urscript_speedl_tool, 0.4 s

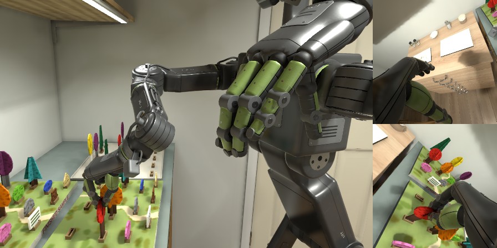R -188 327 561, -12 97 20, -99 -13 7, 0, tips 15 41 124, 24 52 126, 6 54 125, -10 43 56, -22 42 51. L 97 78 283, 0 100 0, 93 0 37, 96, tips 15 12 123, 21 -106 124, 4 -106 125, -13 -107 122, -28 -104 102. Base. Camera 1282, 1 24 97, 100 -2 0

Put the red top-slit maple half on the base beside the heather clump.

speedl(in_tool([0.006, -0.010, 0.038, 0.00, 0.00, 0.00]), a=5) # right
rq_move(255) # right
set_thumb([0.000, 0.000, 0.000]) # right
set_index([0.000, 0.000, 0.000]) # right
set_middle([0.000, 0.000, 0.000]) # right
set_ring([0.000, 0.000, 0.000]) # right
set_little([0.000, 0.000, 0.000]) # right
speedl(in_tool([0.000, 0.001, 0.000, 0.00, 0.00, 0.00]), a=5) # left
rq_move(0) # left
set_thumb([0.000, 0.000, 0.000]) # left
set_index([0.000, 0.000, 0.000]) # left
set_middle([0.000, 0.000, 0.000]) # left
set_ring([0.000, 0.000, 0.000]) # left
set_little([0.000, 0.000, 0.000]) # left
set_base([0.000, 0.000, 0.000])
